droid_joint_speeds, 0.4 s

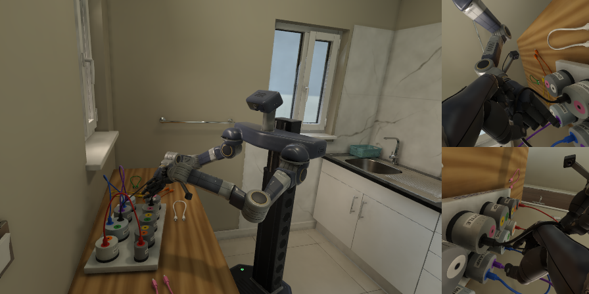R joints 67 62 -75 105 66 -45 -71, 586 -222 972, 82 -15 -55, 18 98 0, 18, tips 15 24 124, 15 71 126, 7 44 74, -10 41 65, -21 39 60. L joints 9 80 -71 65 124 -56 -128, 534 -180 1041, 48 -74 -47, 83 55 0, 15, tips 17 -25 107, 17 -68 108, 7 -44 74, -10 -40 66, -21 -39 59. Torso joints 517. Base. Camera 983 810 1504, -61 -75 -26, -79 61 6

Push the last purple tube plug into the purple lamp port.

[0.06, -0.02, -0.01, 0.11, -0.04, -0.04, 0.06, 0.81, 0.000, 0.000, 0.000, 0.000, 0.000, 0.000, 0.000, 0.000, 0.000, 0.000, 0.000, 0.000, 0.000, 0.000, 0.000, 0.00, 0.00, 0.00, 0.01, 0.00, 0.00, 0.00, 0.83, 0.000, 0.000, 0.000, 0.000, 0.000, 0.000, 0.000, 0.000, 0.000, 0.000, 0.000, 0.000, 0.000, 0.000, 0.000, 0.000, 0.000, 0.000, 0.000]
